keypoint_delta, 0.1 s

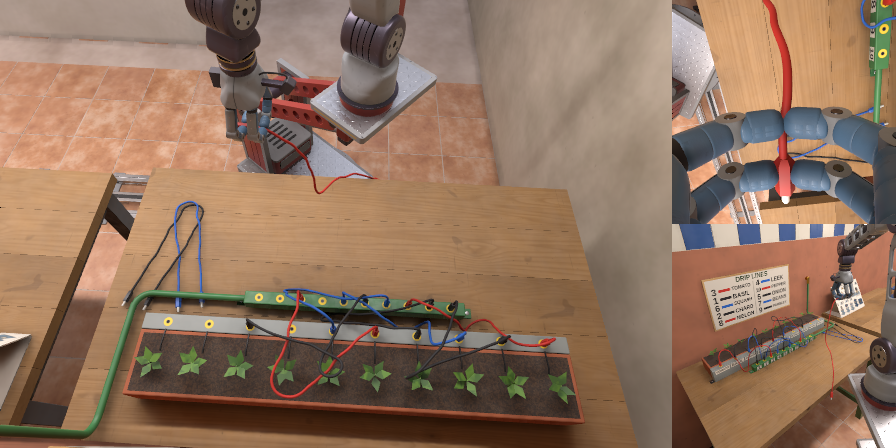R -148 578 529, 1 100 -1, -17 -1 -99, 0, tips 18 -7 130, 18 7 130, -18 11 129, -18 -11 129. Base. Camera 939, 1 87 49, 100 -1 0

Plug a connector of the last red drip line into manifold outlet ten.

R499574469501500496496500498t500518486i500472477m500474481r500527480 B500500500
